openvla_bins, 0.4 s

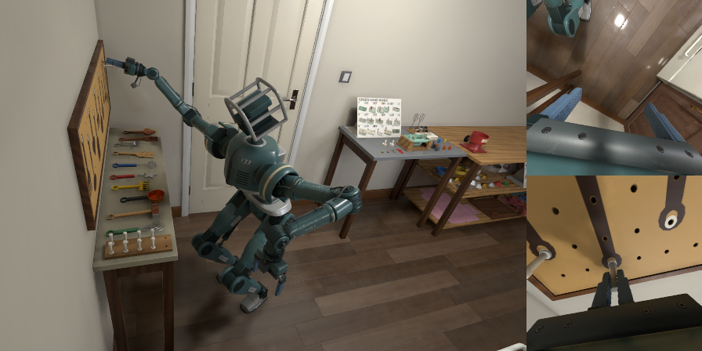R -763 -567 1568, -86 -15 -49, 33 56 -76, 11. L 11 366 1111, -16 83 54, 64 50 -58, 110. Base. Camera 961, 15 -83 -54

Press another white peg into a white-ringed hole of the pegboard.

113 130 123 128 128 128 1 128 128 128 128 128 128 255 128 128 128
